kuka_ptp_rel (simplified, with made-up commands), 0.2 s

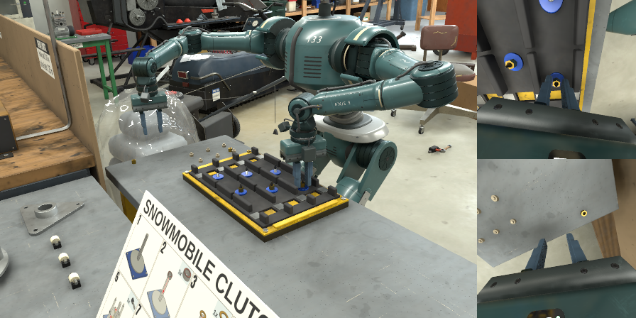R joints 94 43 -100 81 94 -83 -39, 538 -262 101, 0 0 -100, 97 -24 0, 39. L joints 96 68 -113 131 80 -76 138, 330 259 49, 0 0 -100, -96 27 0, 19. Torso joints 313. Base. Camera 1019 1070 585, -48 -78 -40, -84 54 -5

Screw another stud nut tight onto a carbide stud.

L: PTP_REL {A1 -0.06, A2 0.44, A3 0.04, A4 0.12, A5 -0.12, A6 0.40, A7 0.02}
L: GRIP(6.0)
